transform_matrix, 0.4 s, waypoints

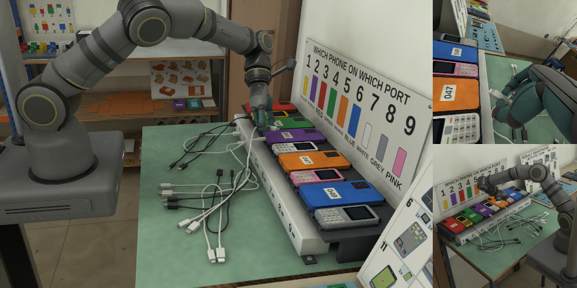R 539 4 141, 31 -21 -93, -56 -83 0, 3, tips 15 27 91, 15 47 92, 6 38 53. Base. Camera 298 -731 502, 14 88 -46, 99 -14 1
matrix: 0.769 -0.559 0.309 0.539 -0.520 -0.829 -0.207 0.004 0.372 -0.001 -0.928 0.141; gripper: 0.003; thumb: 0.015 0.027 0.091; index: 0.015 0.047 0.092; middle: 0.006 0.038 0.053
base: 0.000 0.000 0.000

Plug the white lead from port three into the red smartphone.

gripper: 0.000; thumb: 0.016 0.032 0.088; index: 0.017 0.041 0.089
